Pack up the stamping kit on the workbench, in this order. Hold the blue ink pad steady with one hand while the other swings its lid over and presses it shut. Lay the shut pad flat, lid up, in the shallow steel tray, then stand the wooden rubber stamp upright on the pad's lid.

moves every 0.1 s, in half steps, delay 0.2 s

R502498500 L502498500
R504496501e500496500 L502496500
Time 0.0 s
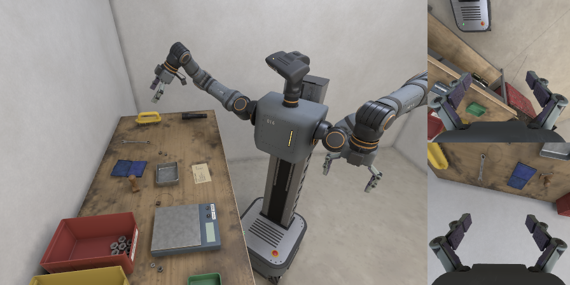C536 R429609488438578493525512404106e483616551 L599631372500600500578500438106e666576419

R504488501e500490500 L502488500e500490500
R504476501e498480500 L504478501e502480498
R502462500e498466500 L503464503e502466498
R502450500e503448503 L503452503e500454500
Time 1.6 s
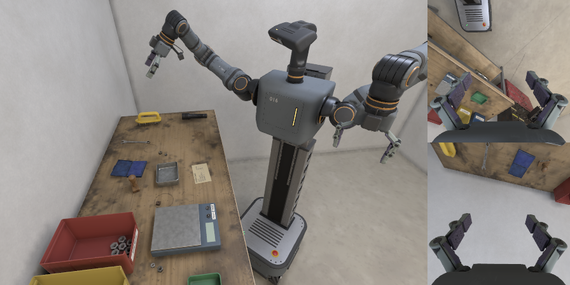C536 R429579488438578493525512404106e488584553 L599602372500600500578500438106e665549420

R502444500e500446500 L502446502e500446502
R502444502e502444500 L502444502e500446502
R503442503e504442501 L504444501e500448502
R503446503e498452500 L504448501e500450498
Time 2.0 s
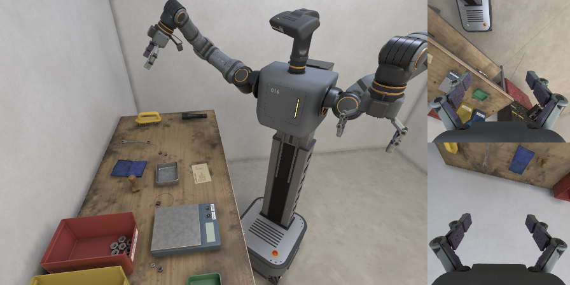C536 R429570487438578493525512404106e487575553 L599593372500600500578500438106e665540420

R504446501e498450500 L504448501e500450498
R502450500e494456499 L502450500e500450498
R502454500e487466495 L502454500e503452495
R502464500e466496486 L502464500e508460490
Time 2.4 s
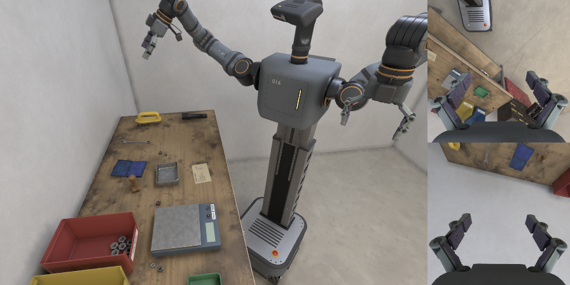C536 R429561488438578493525512404106e488566553 L599584372500600500578500438106e665531420

R504474501e472504488 L503476503e508474492
Re483504492
hold
L504498501
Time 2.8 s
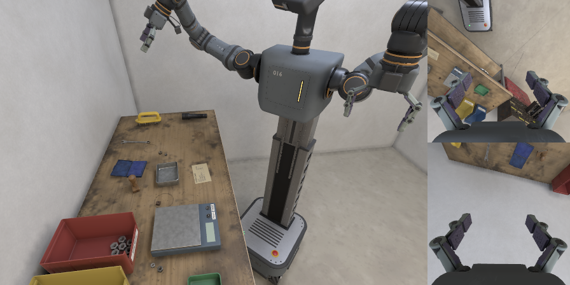C536 R429555488438578493526511404106e483563551 L599578372500600500578500438106e666523419

hold
hold
hold
hold
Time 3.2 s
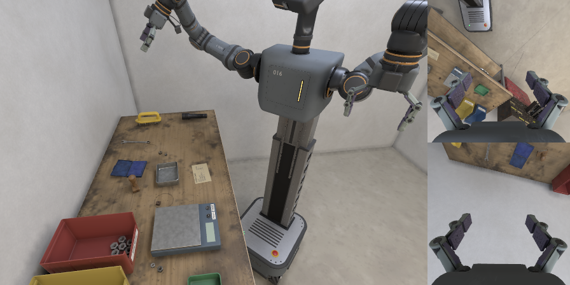C536 R429555488438578493525512404106e483563551 L599578372500600500578500438106e666523419

L502498498
L503498497500500502500
L502498492501500506500
L501498488500500508500
